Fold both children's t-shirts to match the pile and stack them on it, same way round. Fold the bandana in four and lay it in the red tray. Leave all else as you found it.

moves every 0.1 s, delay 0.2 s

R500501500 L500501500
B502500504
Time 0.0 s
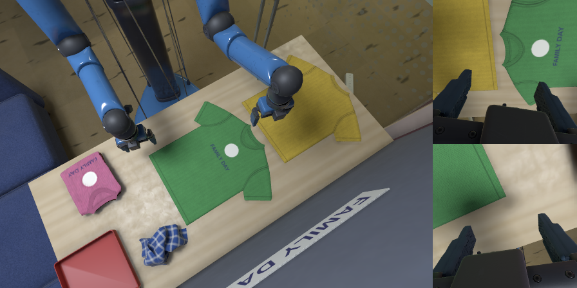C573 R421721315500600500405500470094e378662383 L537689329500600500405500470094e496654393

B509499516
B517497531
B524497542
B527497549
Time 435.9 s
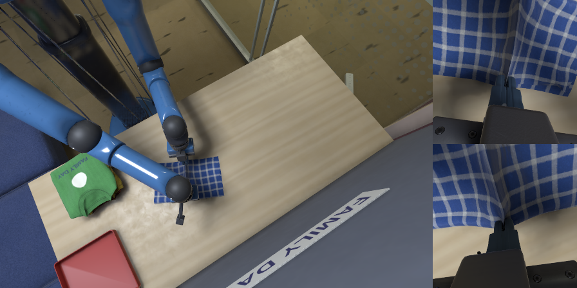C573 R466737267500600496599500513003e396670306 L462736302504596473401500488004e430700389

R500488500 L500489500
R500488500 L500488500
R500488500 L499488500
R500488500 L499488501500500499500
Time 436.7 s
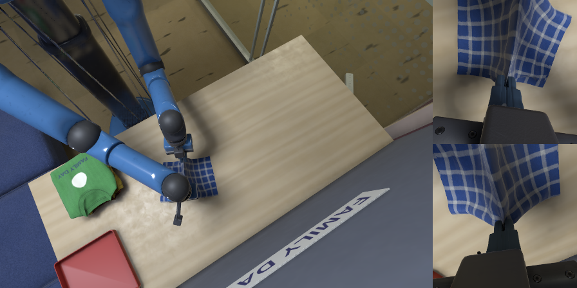C573 R466726267501600496599499513003e395671307 L462725302504596472401501487004e431700387

R500487500 L500487500500500499500
R500487500501500499500 L500487500
R499487500501501498500 L500487500501501498500
R497486499500502496500 L500486499501502496500
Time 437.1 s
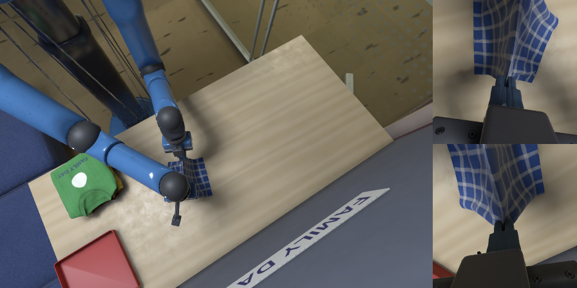C573 R466720267502600496599499513003e395670307 L462719302505596473401502487004e432699384

R496486498500504495500 L500486498501503495500
R495486497501505493500 L500486497501505493500
R494486496501506491500 L501486497500506491500
R492487496501507491500 L501486496500507491500
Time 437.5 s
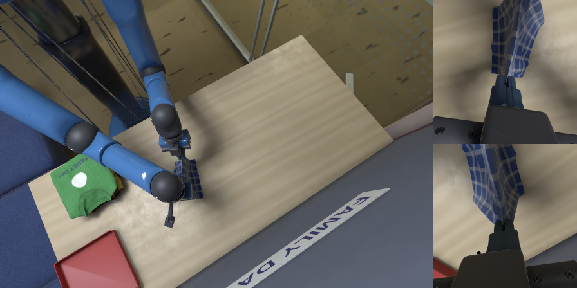C573 R465713266508600497599492508003e393672306 L462712301510596473401508491004e433699381

R492488496500508491500 L501487495500507491500
R491489495500508492500 L501490495500508491500
R490491494500508493500 L501491494500508492500
R489492492500509494500 L499491491500509493500
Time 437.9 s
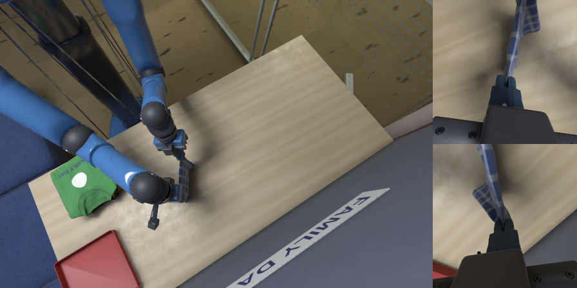C573 R461707264522598496598478497003e387678307 L463706299520594472402522502004e432698378

R486492490499510494500 L498492489499510494500
R483493489499511494500 L496492487499511494500
R481493488499512494500 L495492485499512494500
R479493486499512495500 L494493482498513495500
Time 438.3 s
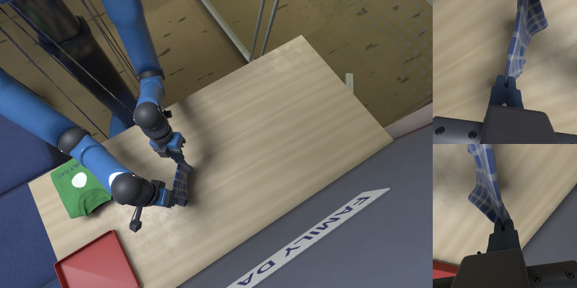C573 R456703260530595491593468484003e380682307 L462702295525591468406532516003e432698376

R478494485498513495500 L493494481498513495500
R478495485498513495500 L492495480498513495500
R477495485498513496500 L492495480498513495500
R478496486498512496500 L491495479498512496500
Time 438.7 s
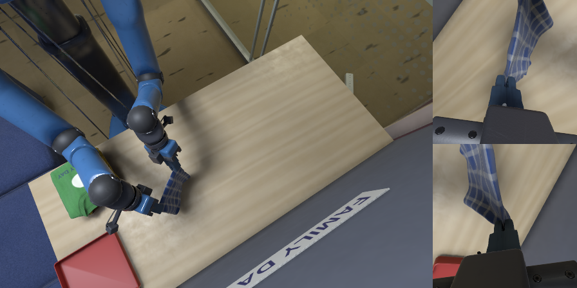C573 R446700254536592483586460467003e373686308 L459699287526588461414540532003e432697372

R479497486498511496500 L491497479498511496500
R479498486498510497500 L491497480498511497500
R480498486498510498500 L490498481498510497500
R481499487498509498500 L490499481498509497500
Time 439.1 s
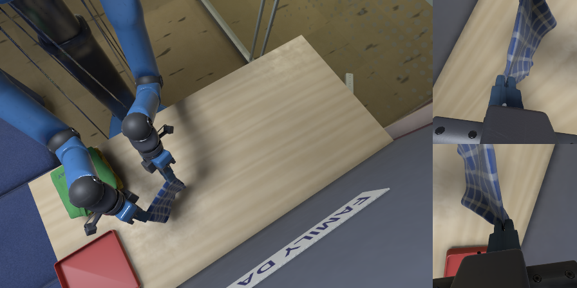C573 R437698248538589473576454454003e367690309 L455697278524585454424546546003e432696368

R481499486498509497500 L489499480497509498500
R481499486498508498500 L489498480497508498500
R482499487498508498500 L489499481498508498500
R482499487498508498500 L489499481498508498500
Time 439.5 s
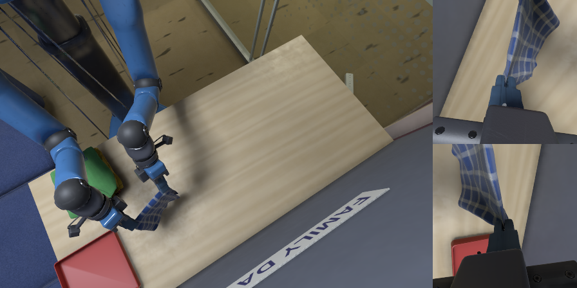C573 R428697242537586466567450445003e363691310 L451696269520583448433550554003e431694364

R482500487498507498500 L488499481498507498500
R482500487498507499500 L488499481499507498500
R482499487498507499500 L488499481498507498500
R483499487499506499500 L488500482498506499500
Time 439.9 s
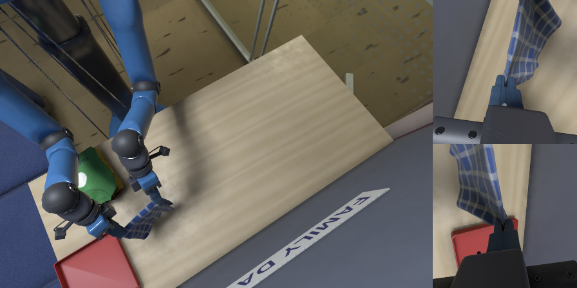C573 R420696236535584459559446439003e359693311 L446695260516581444441554560003e430693360

R484500487499506499500 L488500482499506499500
R484500487498506499500 L489500483499506499500
R485500488498505499500 L489500483498505499500
R486500489499505499500 L489500485498505499500
